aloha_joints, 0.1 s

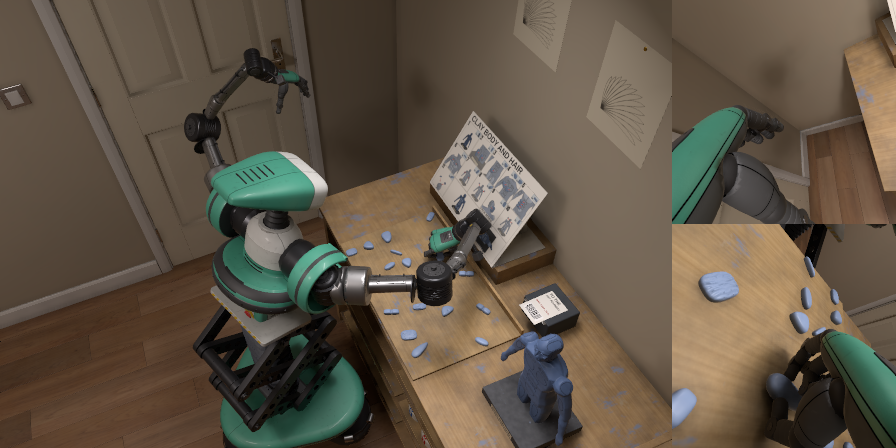R joints 116 53 -113 78 -43 86 48, 536 -250 14, 16 21 -96, -80 60 0, 9, tips 18 29 106, 18 64 108, 7 44 66, -9 40 59, -21 40 53. L joints 156 68 -81 103 99 -109 37, 432 305 419, 0 0 -100, -100 0 0, 96, tips 15 12 123, 21 -106 124, 4 -106 125, -13 -107 122, -28 -104 102. Torso joints 121. Base. Camera -476 -1078 1633, 40 54 -74, 74 -66 -9
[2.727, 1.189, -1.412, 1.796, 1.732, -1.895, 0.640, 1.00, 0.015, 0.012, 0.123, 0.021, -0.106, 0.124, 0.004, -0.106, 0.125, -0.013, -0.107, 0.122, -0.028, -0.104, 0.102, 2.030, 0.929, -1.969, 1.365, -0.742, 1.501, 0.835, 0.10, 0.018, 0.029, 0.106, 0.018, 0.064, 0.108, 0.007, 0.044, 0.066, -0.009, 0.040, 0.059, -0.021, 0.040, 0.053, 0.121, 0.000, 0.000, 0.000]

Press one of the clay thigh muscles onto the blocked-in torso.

[2.726, 1.190, -1.412, 1.796, 1.732, -1.895, 0.640, 1.00, 0.015, 0.012, 0.123, 0.021, -0.106, 0.124, 0.004, -0.106, 0.125, -0.013, -0.107, 0.122, -0.028, -0.104, 0.102, 2.064, 0.943, -1.951, 1.381, -0.740, 1.528, 0.861, 0.00, 0.018, 0.031, 0.105, 0.019, 0.060, 0.107, 0.007, 0.044, 0.064, -0.009, 0.041, 0.057, -0.021, 0.041, 0.052, 0.121, 0.000, 0.000, 0.000]
